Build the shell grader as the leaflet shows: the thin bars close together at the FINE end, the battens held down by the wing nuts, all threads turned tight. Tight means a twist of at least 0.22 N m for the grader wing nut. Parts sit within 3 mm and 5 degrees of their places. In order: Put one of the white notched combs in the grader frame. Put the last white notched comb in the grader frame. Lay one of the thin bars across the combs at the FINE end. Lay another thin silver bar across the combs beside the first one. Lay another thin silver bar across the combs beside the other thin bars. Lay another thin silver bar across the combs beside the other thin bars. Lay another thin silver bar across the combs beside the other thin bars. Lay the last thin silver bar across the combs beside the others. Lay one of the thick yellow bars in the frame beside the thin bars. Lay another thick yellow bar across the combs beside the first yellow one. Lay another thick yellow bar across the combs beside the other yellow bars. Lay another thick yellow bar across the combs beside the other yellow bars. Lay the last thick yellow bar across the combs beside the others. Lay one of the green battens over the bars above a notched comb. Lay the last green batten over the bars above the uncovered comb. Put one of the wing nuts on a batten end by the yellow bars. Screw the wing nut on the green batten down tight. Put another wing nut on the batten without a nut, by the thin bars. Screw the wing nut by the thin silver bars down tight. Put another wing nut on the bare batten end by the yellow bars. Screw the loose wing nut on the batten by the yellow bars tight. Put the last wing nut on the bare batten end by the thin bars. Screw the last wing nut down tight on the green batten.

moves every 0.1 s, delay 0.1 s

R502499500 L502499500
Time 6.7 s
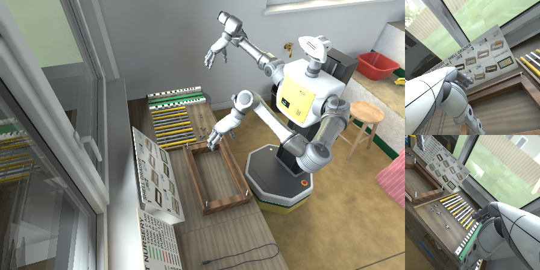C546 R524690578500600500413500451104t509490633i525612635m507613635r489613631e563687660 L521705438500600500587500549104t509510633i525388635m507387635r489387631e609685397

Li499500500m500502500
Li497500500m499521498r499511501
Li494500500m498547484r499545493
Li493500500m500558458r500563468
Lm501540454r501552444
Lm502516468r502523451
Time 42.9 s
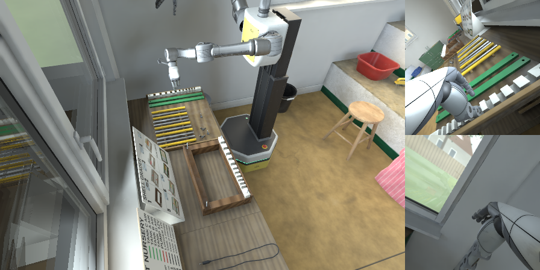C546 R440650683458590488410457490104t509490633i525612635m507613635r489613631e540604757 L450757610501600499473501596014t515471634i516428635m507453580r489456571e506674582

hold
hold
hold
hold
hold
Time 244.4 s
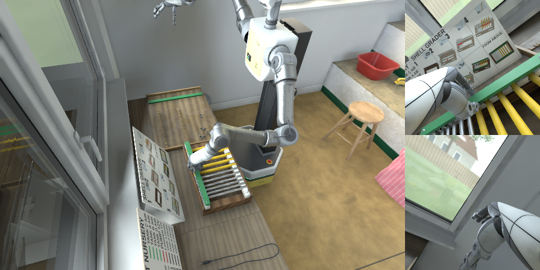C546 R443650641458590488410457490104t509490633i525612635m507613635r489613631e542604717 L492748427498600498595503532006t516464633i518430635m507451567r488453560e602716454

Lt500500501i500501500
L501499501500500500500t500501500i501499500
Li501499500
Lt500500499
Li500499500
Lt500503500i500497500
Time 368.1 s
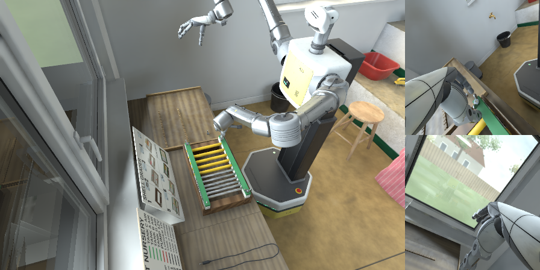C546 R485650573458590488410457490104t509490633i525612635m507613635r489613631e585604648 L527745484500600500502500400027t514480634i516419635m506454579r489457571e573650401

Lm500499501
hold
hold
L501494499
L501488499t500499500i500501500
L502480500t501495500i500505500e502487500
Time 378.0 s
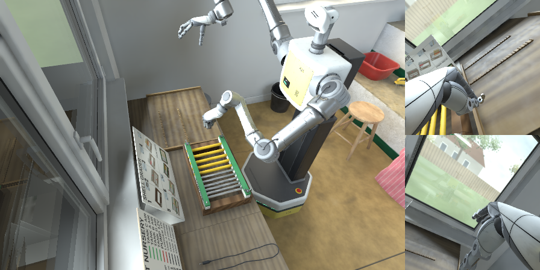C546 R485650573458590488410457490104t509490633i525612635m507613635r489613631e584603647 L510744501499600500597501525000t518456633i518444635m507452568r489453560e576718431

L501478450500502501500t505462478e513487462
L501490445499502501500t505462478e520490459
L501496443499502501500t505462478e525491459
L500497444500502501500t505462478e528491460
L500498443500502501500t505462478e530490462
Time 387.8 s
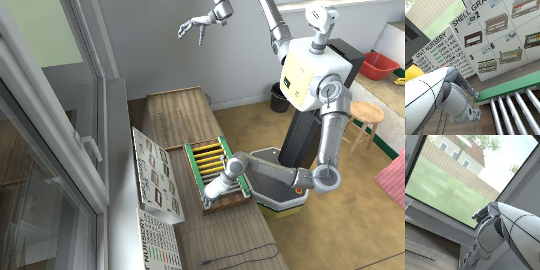C546 R485650572458590488410457490104t509490633i525612635m507613635r489613631e584603647 L508744385500600500584500554023t514477634i515424635m507453580r489456571e617700381

L501499525500496501500i500494501e493506505
L506500522500497500500i501497500
L511500515500497499500i502505499
L515500505500496500500i502509499
L515499493501496500500i501509499
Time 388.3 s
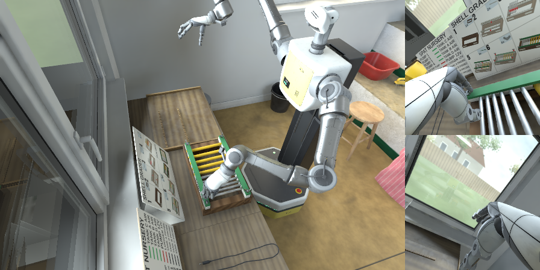C546 R484650573458590488410457490104t509490633i525612635m507613635r489613631e585604648 L511744393499600500580501561028t514478634i516415635m507453580r489456571e618703382

L512499485501496500500i501509499
L506499480500495500500i500507500
L499500480499495499500i499504500
L492500483500495499500i498500500
L488501491500495500500i498496501
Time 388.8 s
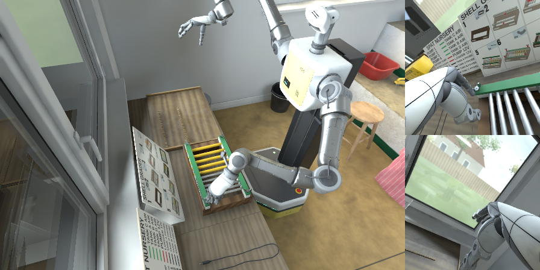C546 R485650573458590488410457490104t509490633i525612635m507613635r489613631e584604648 L512744384500600500574500567020t514477634i517429634m507453580r489456571e618702381

L485500500500495500500i499493501
L485500510500496500500i499492501
L488499518500496501500i499492501
L493499522499496501500i500493501
L498499524500496500500e489505507
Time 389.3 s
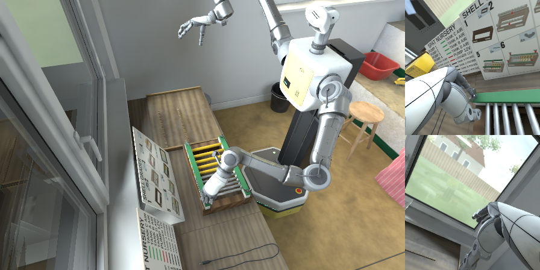C546 R485650572458590488410457490104t509490633i525612635m507613635r489613631e584604647 L506744388499600500568500573026t514477634i515417636m507453580r489456571e611705386

L505500520500496500500e495503504
L511499513500496500500i502506500
L516499503500496500500i501508499
L517499493500496500500i501510499
L513499486500496500500i500509499
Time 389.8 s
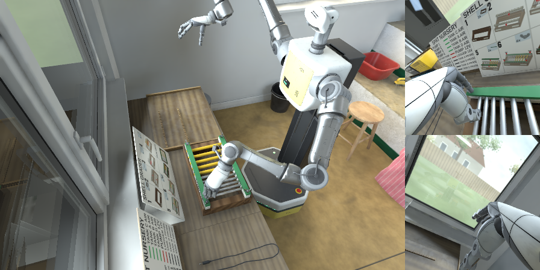C546 R485650573458590488410457490104t509490633i525612635m507613635r489613631e585604648 L511745393499600500562501578026t514478634i517419636m507453580r489456571e613706386

L507499480500495499500i500506499
L501500480500495499500
L494501484500495500500i499498500
L488501491500495500500i498495501
L484500499500495500500i498493501
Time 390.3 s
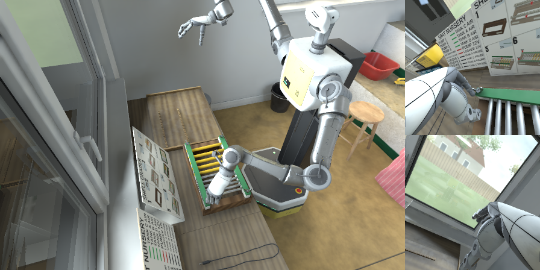C546 R485650573458590488410457490104t509490633i525612635m507613635r489613631e584603648 L510745385500600500555500583021t514477634i517428634m507453580r489456571e611705386

L484500508500496500500i498492501
L486499516500496500500i499493501
L490499521500496501500i500494501
L495499523500496501500
L504499519500496500500i502504500e494503505
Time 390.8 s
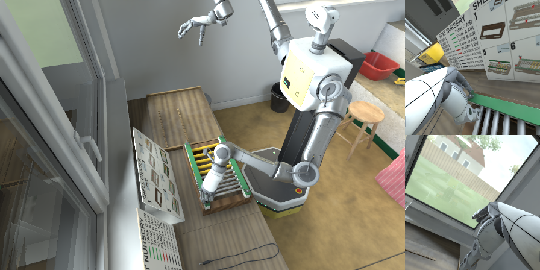C546 R485650572458590488410457490104t509490633i525612635m507613635r489613631e584603647 L504745392500600500548500588028t514477634i515413636m507453580r489456571e603708392

L511499512500496500500i502507500
L516499503500496500500i501509500
L517499493500496500500i501510499
L513497490500497500500t501497500i500502499
L507493494t501494500i499501499
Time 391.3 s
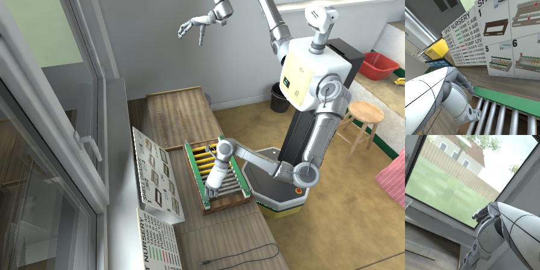C546 R485650573458590488410457490104t509490633i525612635m507613635r489613631e585604648 L510744393499600499542501591022t514477634i518424635m507453580r489456571e606709391

L501490494t501491500i498501500
L495490489t502490500i499505501
L491492485t501496500i500507501
L489495482t501497500i500505501
L490496483t501497500i500503500
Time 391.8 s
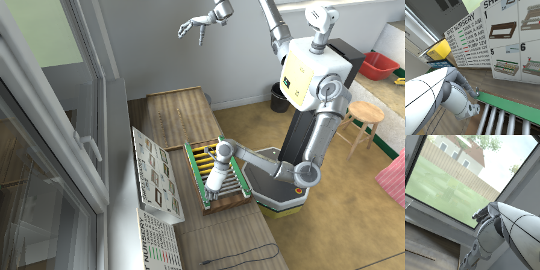C546 R485650572458590488410457490104t509490633i525612635m507613635r489613631e584604648 L507741387500600500541500591009t516467634i517431636m507453580r489456571e604705390

L492497488500500500500t500496499i500505498
L496498493t501484495i502517494m500500498r500500498
Lt500499500i500501500m500500501r500501500
Lt500492497i501507498m500500499r500500499
L501499500t501482493i503516493m500500497r500500497
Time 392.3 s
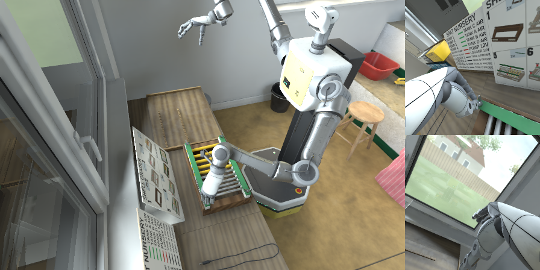C546 R485650572458590488410457490104t509490633i525612635m507613635r489613631e585604648 L504740383500600500541500591000t517459632i518440633m507453579r489457571e602704390

Lt499502501i499498501m500500501r500500501
Lt499502501i500498501m500500497r500499497
Lt498509503i498492503m500500502r500500502
L501501500500499500500i499494502m500500502r500500502
L500504500m500500502
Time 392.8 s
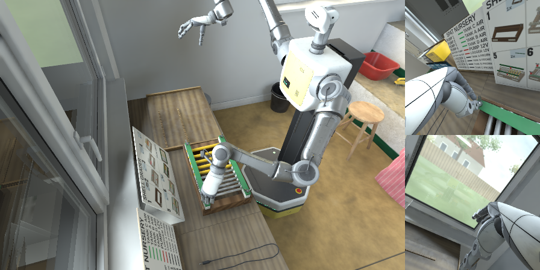C546 R485650573458590488410457490104t509490633i525612635m507613635r489613631e585604648 L504741383500600500541500591001t516462634i517437635m507453579r489456570e602704390

L500508500500497500500m500500501
L501509500500495500500
L501508501500495500500
L501505501500500501500
L501502500500518500500e514494489
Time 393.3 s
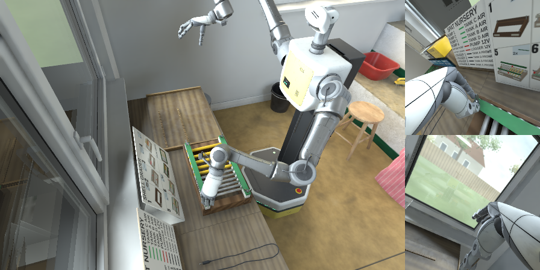C546 R485650573458590488410457490104t509490633i525612635m507613635r489613631e584604648 L504745383500600500537500593004t516464635i517435636m507453580r489456571e601706392

L501500499500536500500
L502499500500546500500
L502499500501548501500
L501499500501548501500
L501499500501548501500
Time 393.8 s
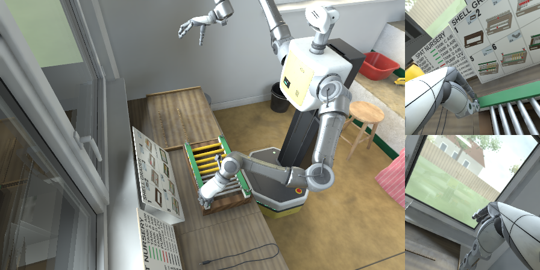C546 R485650572458590488410457490104t509490633i525612635m507613635r489613631e584604648 L504745383501600499591499541005t516464635i516433636m507453580r489456571e615698381

L501499500501548501500
L501499500501548501500t500499499i500503499
L501499500501548500500
L500499500501546500500i501504499
L500498501501535501500t500499500i501505499
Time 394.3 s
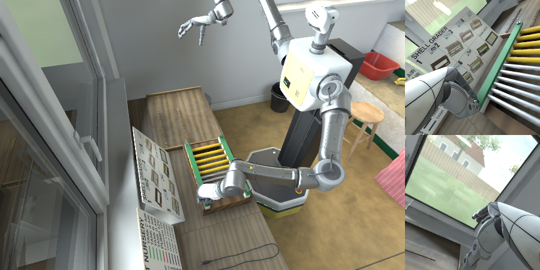C546 R485650572458590488410457490104t509490633i525612635m507613635r489613631e584604648 L504745383501600499594499465006t516464634i516432636m507453580r489456571e615688377

L500498501501522501500
L500498501501511500500t501493498i502510497m500500499r500500499
Lt501487496i502516495m500500496r500500497
Lt501487496i503516495
Lt501488496m500500497r500500497
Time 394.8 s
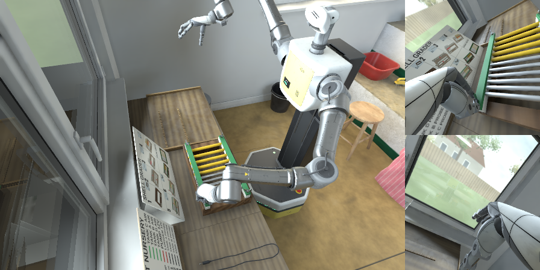C546 R485650572458590488410457490104t509490633i525612635m507613635r489613631e584604648 L504745383500600501581500442005t516464634i516433636m507453578r489456569e609687379

Lt501488497m500500498r500500497
Lt500494498i501508497m500500499r500500499
Lt499505500i501497499m500500502r500500502
Lt498513500i500489500m500501504r500500505
Lt498514500i500488500
Lt498514500i500489500m499500502
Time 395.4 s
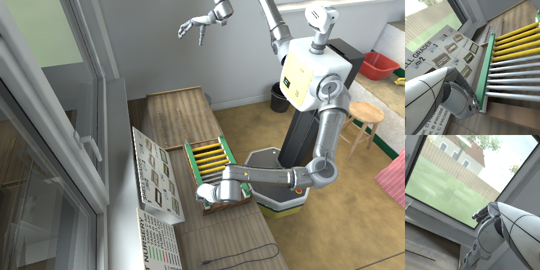C546 R485650572458590488410457490104t509490633i525612635m507613635r489613631e585604648 L504745383500600501581500442015t515470634i517426635m507453579r489456570e608687379

Lt499508500i500496500
Lt500501500i499500500
hold
Lt501497500i500501500
hold
Li500501500
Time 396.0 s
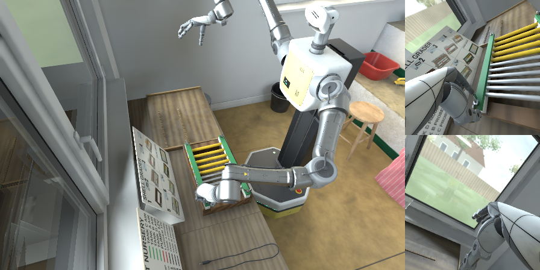C546 R485650572458590488410457490104t509490633i525612635m507613635r489613631e584604648 L504745383500600501581500441025t514478634i516420636m506453580r489456572e608686380

hold
L501498500
L501493500
L501486500
L501478501
L502472501500499500500t500503500i500498500
L504472501500494500500t499506500i500495500
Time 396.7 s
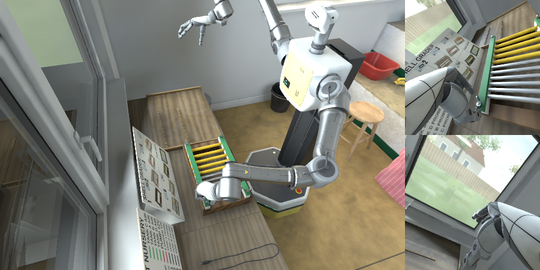C546 R485650572458590488410457490104t509490633i525612635m507613635r489613631e584604648 L504738383500600501581500441025t514478634i516420635m506453580r489456572e609683378

L505476501500488500500t499509500i500492500
L506479501500484500500
L507482502500482500500i500496500
L507483503500482500500e514489494
L506482503500482500500e512489495
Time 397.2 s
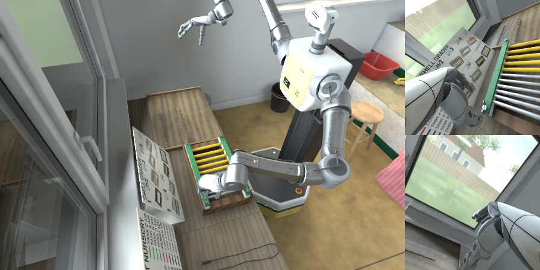C546 R485650572458590488410457490104t509490633i525612635m507613635r489613631e584603648 L506727383500600500593500463038t513487634i516412636m506453580r489456572e617677374

L506481502500481501500e511489495
L507482503500481501500e509492496
L507482503500482500500e506495498
L507483502500482500500
L506483502500481500500
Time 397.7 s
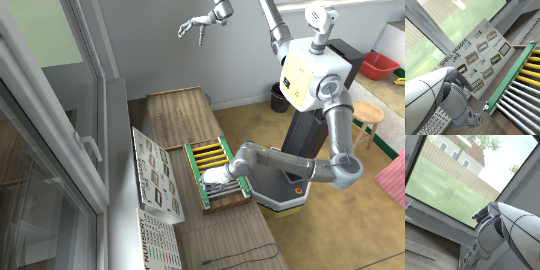C546 R485650572458590488410457490104t509490633i525612635m507613635r489613631e584604648 L509717384500600500600500497038t512487634i516411636m506453580r489456572e623672372

L506482502500481500500
L506482502500482500500
L507482502500482500500
L506483503500483500500
L505485503500485500500
